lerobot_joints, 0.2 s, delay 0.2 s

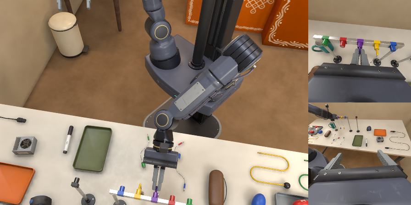R joints 24 -2 -29 84 45 97 76, 357 -412 402, 55 67 -50, 77 -64 -1, 110. L joints -2 26 -1 104 77 -42 109, 597 341 219, 67 49 -56, 59 -81 0, 6. Torso joints 493. Camera 783 520 1090, -39 -41 -83, -72 69 0
{"right_j1.pos": 24.0, "right_j2.pos": -2.0, "right_j3.pos": -29.3, "right_j4.pos": 84.4, "right_j5.pos": 44.9, "right_j6.pos": 97.1, "right_j7.pos": 75.9, "right_grip.pos": 100, "left_j1.pos": -1.6, "left_j2.pos": 25.7, "left_j3.pos": -1.4, "left_j4.pos": 104.0, "left_j5.pos": 77.4, "left_j6.pos": -41.6, "left_j7.pos": 109.4, "left_grip.pos": 5, "t1.pos": 492.9}

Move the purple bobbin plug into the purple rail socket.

{"right_j1.pos": 24.0, "right_j2.pos": -2.0, "right_j3.pos": -29.2, "right_j4.pos": 84.4, "right_j5.pos": 44.9, "right_j6.pos": 97.1, "right_j7.pos": 75.9, "right_grip.pos": 100, "left_j1.pos": -1.2, "left_j2.pos": 26.3, "left_j3.pos": -1.5, "left_j4.pos": 103.0, "left_j5.pos": 76.9, "left_j6.pos": -41.1, "left_j7.pos": 109.4, "left_grip.pos": 0, "t1.pos": 492.9}
